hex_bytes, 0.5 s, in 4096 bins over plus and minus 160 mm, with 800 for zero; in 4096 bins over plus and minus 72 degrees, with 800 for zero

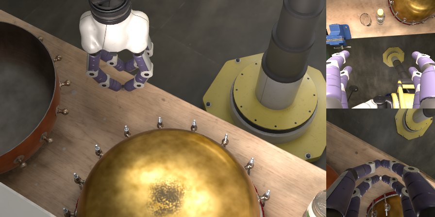R -129 1035 681, 0 100 -1, 100 0 -3, 0, tips 30 -10 234, 29 12 234, -29 15 235, -29 -16 235. L 416 701 489, 0 100 0, -81 0 58, 202, tips 29 117 235, 29 -117 235, -29 -117 235, -29 117 235. Camera 1101, -3 87 49, 100 3 0

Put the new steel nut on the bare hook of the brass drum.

715AB9492807806893FFF8007EA80A80082A80B80081C80C8007E880C8007FF800800800800000800800800800800800800800800800800800
